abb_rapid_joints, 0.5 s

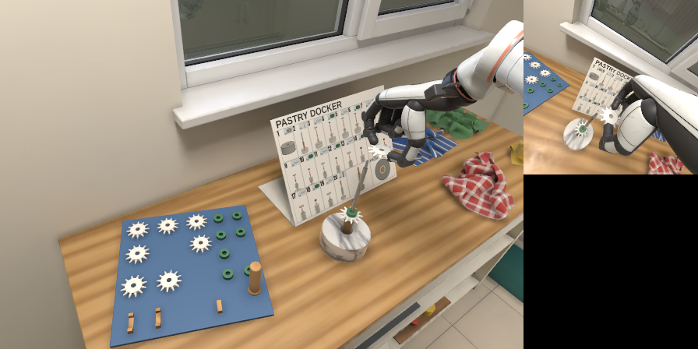R joints 36 15 83 13 69 -69, 630 -262 293, -1 10 -99, 100 8 0, 23, tips 23 36 155, 24 97 157, 9 62 94, -14 59 84, -30 58 76. Torso joints 453. Base. Camera 165 193 725, 71 -28 -65, -33 -94 4
MoveAbsJ [35.9,15.4,83.2,13.0,68.9,-68.6], vmax, fine, tool0;
g_MoveTo 22.7;
Set_thumb [23.5,35.8,155.0];
Set_index [23.7,97.3,156.5];
Set_middle [9.0,62.3,94.3];
Set_ring [-13.8,59.0,84.3];
Set_little [-30.4,57.7,76.1];
Set_torso [453.3];
Set_base [0.0,0.0,0.0];

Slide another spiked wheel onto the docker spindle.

MoveAbsJ [33.1,11.7,90.0,14.7,62.5,-65.7], vmax, fine, tool0;
g_MoveTo 8.0;
Set_thumb [23.7,38.9,154.0];
Set_index [23.9,94.3,155.6];
Set_middle [9.0,62.2,93.6];
Set_ring [-14.0,58.9,84.5];
Set_little [-29.8,57.8,76.0];
Set_base [-0.1,-0.2,0.0];
